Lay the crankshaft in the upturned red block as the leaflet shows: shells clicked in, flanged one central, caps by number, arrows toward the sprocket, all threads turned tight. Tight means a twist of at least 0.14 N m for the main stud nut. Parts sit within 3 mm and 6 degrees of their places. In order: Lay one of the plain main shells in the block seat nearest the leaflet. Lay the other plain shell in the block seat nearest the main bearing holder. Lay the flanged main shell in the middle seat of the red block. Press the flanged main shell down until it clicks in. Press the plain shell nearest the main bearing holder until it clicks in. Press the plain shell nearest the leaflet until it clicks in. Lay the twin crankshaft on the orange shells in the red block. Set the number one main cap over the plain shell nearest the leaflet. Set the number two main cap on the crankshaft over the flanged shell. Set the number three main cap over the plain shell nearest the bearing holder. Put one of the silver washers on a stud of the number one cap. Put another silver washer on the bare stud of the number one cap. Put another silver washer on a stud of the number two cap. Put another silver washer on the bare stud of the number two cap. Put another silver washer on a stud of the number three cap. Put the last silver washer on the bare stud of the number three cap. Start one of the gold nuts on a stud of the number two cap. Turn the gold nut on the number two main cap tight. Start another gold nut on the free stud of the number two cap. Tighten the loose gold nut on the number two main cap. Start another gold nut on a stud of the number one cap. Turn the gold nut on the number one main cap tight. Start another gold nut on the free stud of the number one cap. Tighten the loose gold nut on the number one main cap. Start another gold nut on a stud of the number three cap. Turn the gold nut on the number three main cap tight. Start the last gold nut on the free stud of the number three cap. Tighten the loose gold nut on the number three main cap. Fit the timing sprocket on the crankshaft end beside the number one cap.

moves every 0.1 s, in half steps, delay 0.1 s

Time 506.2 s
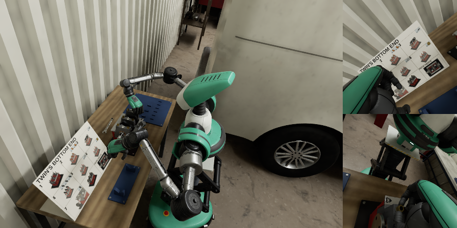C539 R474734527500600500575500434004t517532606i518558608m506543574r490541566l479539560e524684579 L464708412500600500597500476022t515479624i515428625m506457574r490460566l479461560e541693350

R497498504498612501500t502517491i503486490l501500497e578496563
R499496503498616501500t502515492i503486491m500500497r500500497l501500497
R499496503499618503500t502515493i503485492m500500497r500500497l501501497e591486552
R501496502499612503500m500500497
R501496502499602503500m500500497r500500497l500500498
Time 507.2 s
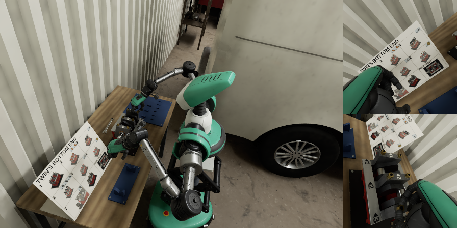C539 R474734528500600501416501445000t517535606i519557608m507543565r490541558l479540553e556677598 L464707413500600500597500476022t515479624i515428625m506457574r490460566l479461560e541693349

R503496501501588502500
R503498501501598502500
R503496501502608499500e421458449
R502496499502614499500
R502496499503618501500e405464421
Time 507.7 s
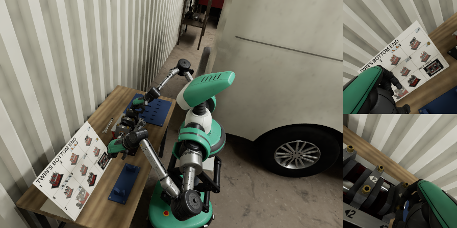C539 R474734528500600500409500541000t517535606i519557608m507544563r490542556l478541551e545671592 L464708413500600500597500476022t515479624i515428625m506457574r490460566l479461560e541693349

R502496499503618501500
R504496498502618499500e427474415
R504498498501618497500e445454407
R504496498501610497500e466440405
R502496499502570499500e484460439
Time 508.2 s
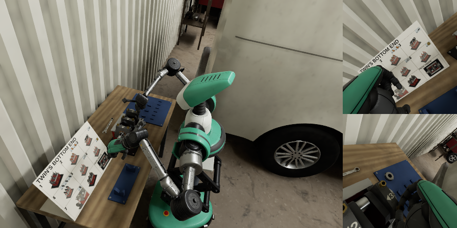C539 R475734528500600500495500600000t517535606i519557608m507544563r490542556l478541551e524662570 L464707413500600500597500476022t515479624i515428625m506457574r490460566l479461560e541692350

hold
hold
R503496501500500500500
hold
hold
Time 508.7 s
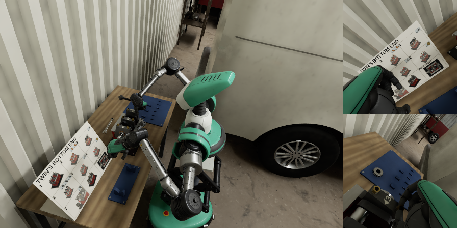C539 R475734527499600501516499599000t517535606i519557608m507544563r490542556l478541551e522657562 L464708413500600500597500476022t515479624i515428625m506457574r490460566l479461560e541693350

R501496502499498498500t502512493i502489493r500501500l500501500
R501496502499496498500t501504498i501496498
R501496502500492500500t500499500i500501500r500499500l500499500
R500496500500482500500t500499500r500499500l500499500
R499494503500452500500t500498500i500502500
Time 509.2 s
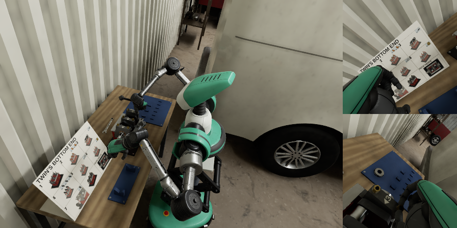C539 R475734527500600501512499599002t518534607i519557608m507544563r490542556l478541551e523657562 L464708413500600500597500476022t515479624i515428625m506457574r490460566l479461560e541693349

R499492503499422498500t500498499i500502499e538484538
R501492502499400498500t500496500i500504499e552486555
R501494502500388500500t500496501i499503500e565500573
R499496503500384500500t500498500i499503500m500500502r500500501l501500501
R498500501500384500500t500501500m500499506r500499502l501498503e584532589
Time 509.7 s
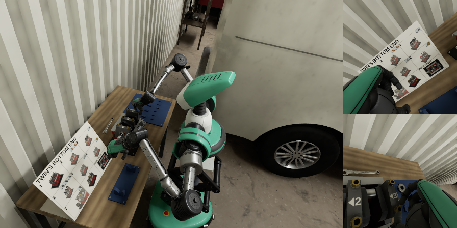C539 R474732528500600501433499574009t517529607i519562608m507544563r490541556l478541551e534655574 L464708413500600500597500476022t515479624i515428625m506457574r490460566l479461560e542692349

R497500499498384501500m500498507r500499506l501499505
R499500498499388498500m500499507r500499504e580550571
R500500500500398500500m500500505r500500503l500500502
R499498498498410501500m500501504r500500502l500500502
R497500499497416499500r500500502
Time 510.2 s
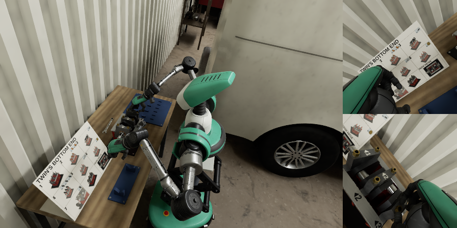C539 R474732528500600503402500481008t518530607i518563608m507543572r490540562l478539556e553666593 L464707413500600500597500476022t515479624i515428625m506457574r490460566l479461560e541693350

R497500499497418499500r500500502e509548520
R497500499497418499500r500500502l501500502e492558515
R498500501497414499500r500500502
R500502500497408499500r500500502
R499502498499404498500l500500501
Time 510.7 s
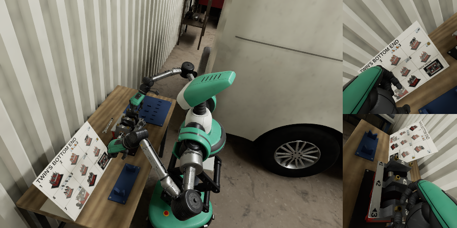C539 R473732528499600502438501421008t518530607i518563608m507544574r490540565l479539559e554679598 L464707413500600500597500476022t515479624i515428625m506457574r490460566l479461560e542692349

R500500496498394496500
R500500496498386496500e413514457
R500502496499384498500
R502504495501382497500e409504434
R505506496501382497500
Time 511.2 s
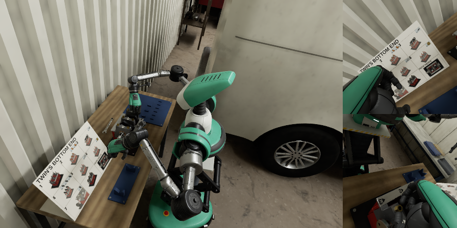C539 R474733527498600500544501410008t517530607i518563608m507544574r490540566l479539560e535684589 L464708413500600500597500476022t515479624i515428625m506457574r490460566l479461560e542692349

R504506498501388497500e430500431
R502504499501426497500
R502500499503472496500
hold
hold
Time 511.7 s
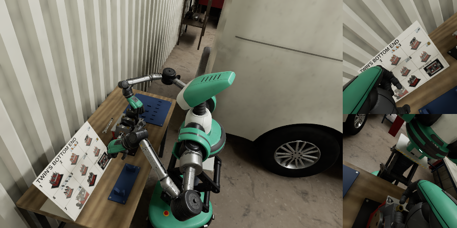C539 R474734527499600499590500456008t517530607i518563608m507544574r490540566l479539560e521684576 L464708412500600500597500476022t515479624i515428625m506457574r490460566l479461560e541692349

Rt500502500i500498500
R501500502500504500500t500505500i500495500
R501500502500508500500
R500500500500518500500i500495500
R500500500500544500500t500498499i500495500
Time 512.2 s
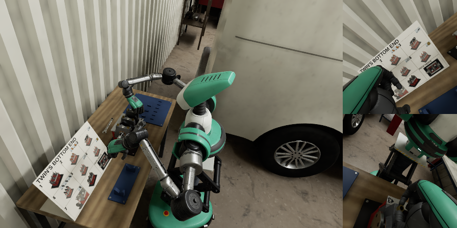C539 R474734527500600500588500452003t517534607i518559608m507544574r490540566l479539560e521684577 L464708413500600500597500476022t515479624i515428625m506457574r490460566l479461560e541692349

R500500500501574502500t501503497i501495497m500500499r500500499l500500499e540498543
R499500503501598502500t502511494i503489493m500500497r500500497l500500497
R498500505499612503500t502517491i503486490l501500497e579494564
R500498504498616501500t502515492m500500497r500500497
R502496504498616501500t502516492i501484490m500500497r500500497l501501498
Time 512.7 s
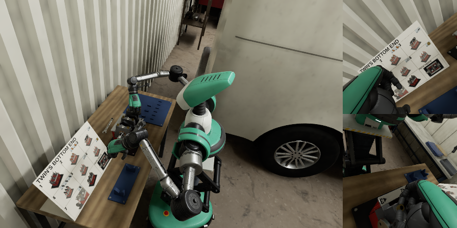C539 R474734528499600501525502403000t517535605i520557607m507544571r490540563l479539557e534684588 L464708413500600500597500476022t515479624i515428625m506457574r490460566l479461560e541693349

R501496502499610503500m500500497l501501498e584486542
R499496503499602503500t503515492m500500497r500500497l500500498
R499498503497596504500m500500497r500500497l500500498
R499498503497590504500
R501498502499584503500m500500497r500501498l500501498e522474501
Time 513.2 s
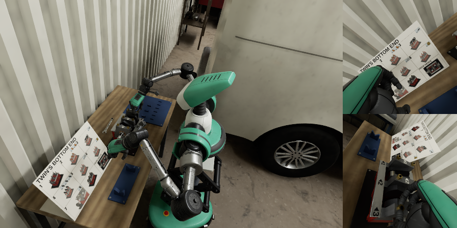C539 R474734528500600501434501425000t517535606i520557608m507544567r490540559l479540554e554681598 L464707412500600500597500476022t515479624i515428625m506457574r490460566l479461560e541693349

R501498502501584502500
R501498502501586502500
R501498502501590502500m500501498r500501499l500501499
R501498502500600500500
R501498502500610500500
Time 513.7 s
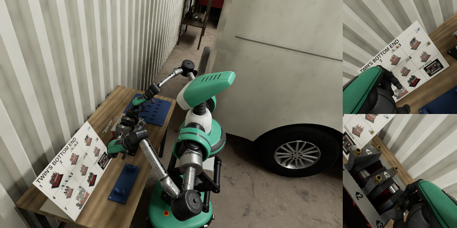C539 R474734528500600501400500497000t516535606i520557608m507544563r490541557l478541552e553674596 L464708413500600500597500476022t515479624i515428625m506457574r490460566l479461560e541692349

R501498502501616502500t504515491r499501499e410460436
R502498504503618501500
R502498504502618499500e413474419
R503498501501618497500e425474416
R503498501501618497500e441462408
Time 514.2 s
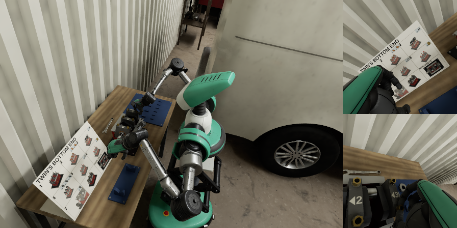C539 R474734528499600500451499587001t516534606i520556608m507545563r490542556l478542551e531666580 L464708412500600500597500476022t515479624i515428625m506457574r490460566l479461560e541693350

R503498501501612497500e459458413
R503496501501572497500
hold
hold
Rt505517491r500501499l500500499
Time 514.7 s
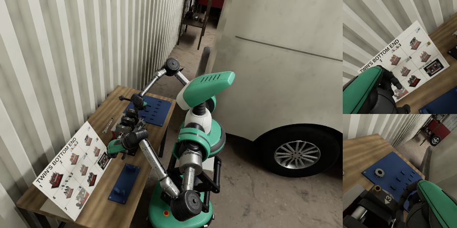C539 R475734527499600501512499599001t516534606i520556608m507545563r490542556l478542551e522660564 L464708412500600500597500476022t515479624i515428625m506457574r490460566l479461560e541693350

R503498501500500500500
hold
hold
hold
R501500502500500500500
hold
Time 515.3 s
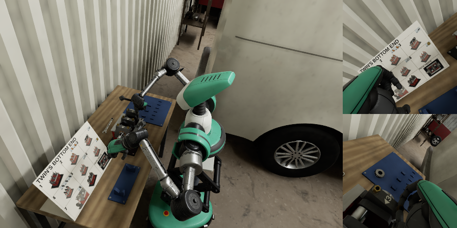C539 R475734527498600502512499599001t516534606i520556608m507545563r490543556l478542551e522660564 L464708413500600500597500476022t515479624i515428625m506457574r490460566l479461560e541693350

hold
hold
Rt505516492
R501498502497500495500t503508496i501492495
R501496502497498493500t500499500i500499500
R501496502497492495500i500501500
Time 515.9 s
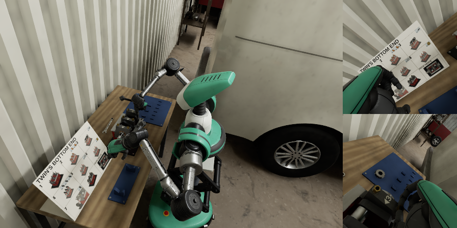C539 R475734528497600502511498599001t517534606i520556608m507545563r490543556l478542551e522660564 L464708412500600500597500476022t515479624i515428625m506457574r490460566l479461560e541693350

R501496502498488496500t500498500i500502500
R501496502498488496500t500498500i499503500
R501494502498482496500t500496500i499505500
R500490504498446496500t500495501i499507500
R498486505501404497500t500498500i499507500e549488552
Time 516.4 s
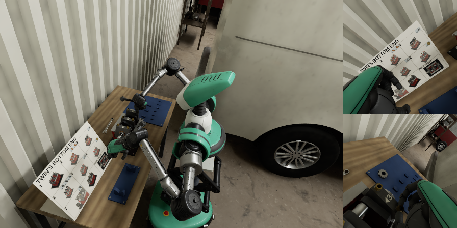C539 R475734528499600501503499600004t516532606i520557608m507545563r490543556l478542551e523659566 L464708412500600500597500476022t515479624i515428625m506457574r490460566l479461560e541693349

R498486505501384497500t500501500i499508500e565494567
R496486506503380496500t500502499e577506579
R494490505503380496500i499506499m500500501e586522583
R498500501500382496500t501501500i499500500m500499505r500499502l500499501e587542581
R499500498499386498500i499498500m500499506r500498506l501498505
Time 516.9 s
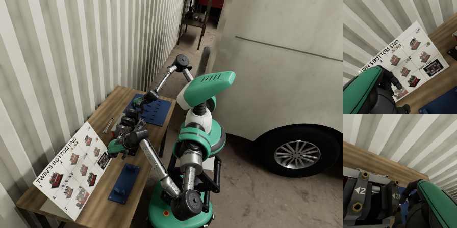C539 R474732529499600501423498563010t516530606i519565608m507545563r490543556l478542551e541660584 L464707413499600500597500476022t515479624i515428625m506457574r490460566l479461560e541693350

R499500498500392500500m500500506r500498505l501499504
R501504497500400500500m500500506r500498504l501499506e554542539
R499506498498408501500m500500505r500498504
R496506497496418502500l500499504
R497504499496448502500r500500502l500500502
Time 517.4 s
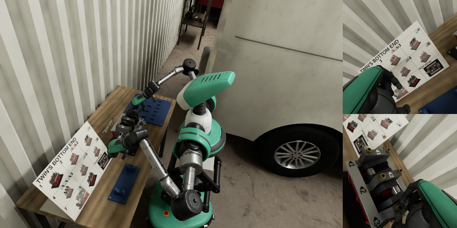C539 R474733529500600503407501462008t517531607i518564608m507544572r490540562l479539557e556672596 L464707413499600500597500476022t515479624i515428625m506457574r490460566l479461560e541693350

R497500499496480502500m499500501r500501502
hold
hold
R502498499t500502500i500497500r500500501
R502498499497502499500t500505500i500495500
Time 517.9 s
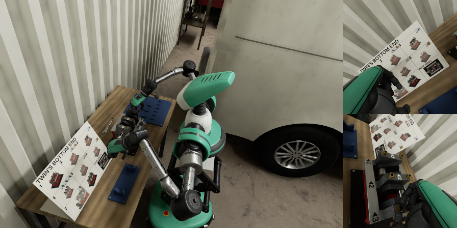C539 R473734528499600501419500442008t517531606i518564608m506544574r490540565l478539559e557675598 L464707413500600500597500476022t515479624i515428625m506457574r490460566l479461560e541693349

R502498499497508499500i500495500
R500500500499514498500t500499500i501494500
R500500500500526500500t501502498i501495498e497484493
R500500500500538500500t502512493i503487492m500500498r500501498l501500498
R502500499500550500500t503521487i504481486m501500497r500500497
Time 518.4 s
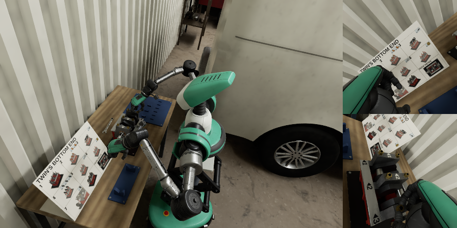C539 R473734528499600500412499452004t517532607i518559609m506543574r490540566l478539559e557674597 L464707413500600500597500476022t515479624i515428625m506457574r490460566l479461560e541693350

R503498501500560500500t503523485i504479484l501500497
R502498499500564500500t504523485i503478484m500500497r500500497
R502498499502566499500t505523485i504478484m500500497r500500497l501500498e467464476
R502498499500566500500m500500497r500500497l500500498
R502498499500564500500m500500497r500500497l500500498
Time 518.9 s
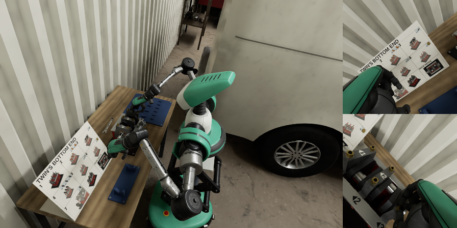C539 R474734528499600500400499505001t516535606i519558608m506544569r490540562l479539556e552668593 L464708413500600500597500476022t515479624i515428625m506457574r490460566l479461560e541692349

R502498499502564499500e450470460
R502498499502564499500t505523484m500500497r500501497l500501498
R502498499500564500500e450474451
R502498499500560500500i505477482m500500497l500501498
R502498499500538500500
